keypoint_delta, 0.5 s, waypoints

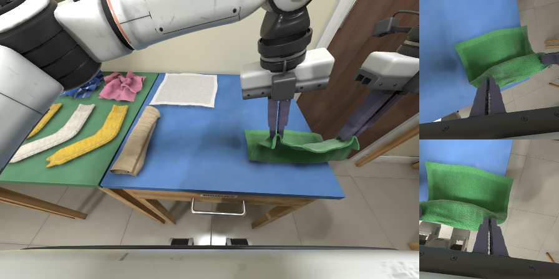R 332 260 222, -4 99 -14, 100 4 -2, 4. L 161 260 227, 28 96 -7, 94 -29 -18, 5. Base. Head 0 52. Camera 1180, 0 78 62, 100 0 0

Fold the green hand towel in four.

R501505516503497486494497486 L496505517511494486503499487 B500500500 E501500
